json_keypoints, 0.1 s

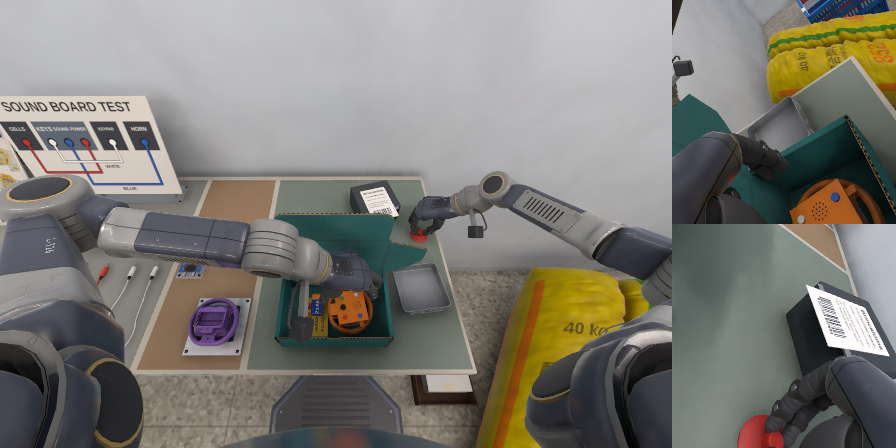R 521 -249 24, 3 -1 -100, 37 93 0, 7, tips 16 35 125, 24 58 125, 6 56 126, -10 41 58, -21 40 52. L 291 -26 127, 4 1 -100, -17 99 0, 91, tips 15 6 125, 24 -99 126, 6 -100 126, -10 -40 66, -21 -39 60. Base. Head 0 54. Camera 107 -1 632, 58 0 -81, 0 -100 0
{"right": {"points": [516.8, -248.0, 144.0, 515.7, -261.6, 24.0, 525.6, -236.4, 24.1], "thumb": [15.8, 35.1, 124.7], "index": [24.1, 58.5, 125.4], "middle": [6.4, 55.9, 126.2], "ring": [-10.1, 40.9, 57.6], "little": [-21.4, 40.5, 52.1]}, "left": {"points": [286.6, -26.9, 247.3, 281.5, 28.8, 127.5, 300.3, -80.6, 127.3], "thumb": [15.2, 6.3, 124.7], "index": [23.6, -99.3, 125.8], "middle": [6.2, -100.0, 125.9], "ring": [-9.6, -40.1, 65.7], "little": [-21.5, -38.8, 60.0]}, "base": [0.0, 0.0, 0.000], "head": [-0.001, 0.944]}

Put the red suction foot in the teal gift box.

{"right": {"points": [516.8, -247.8, 145.0, 516.9, -258.1, 25.1, 524.3, -239.5, 25.1], "thumb": [16.7, 45.5, 121.4], "index": [22.9, 53.5, 123.7], "middle": [6.1, 50.1, 123.8], "ring": [-10.4, 41.1, 57.4], "little": [-21.0, 40.6, 51.7]}, "left": {"points": [286.2, -27.1, 248.5, 280.9, 29.3, 128.6, 300.0, -81.7, 128.5], "thumb": [15.2, 8.9, 124.2], "index": [23.6, -102.4, 125.3], "middle": [6.2, -102.4, 125.9], "ring": [-9.7, -40.0, 65.7], "little": [-21.3, -38.8, 60.1]}, "head": [0.000, 0.942]}
